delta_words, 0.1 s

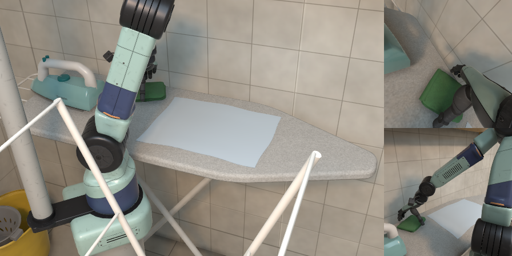R -194 798 1367, 0 100 0, -9 0 100, 96, tips 15 -24 117, 21 117 117, 4 119 117, -13 118 115, -28 115 94. Camera 1699, -2 58 82, 100 3 0

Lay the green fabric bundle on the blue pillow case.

R down 6 near 1 tipaway 0t500499500i500499501m500498501r500499500l500499501
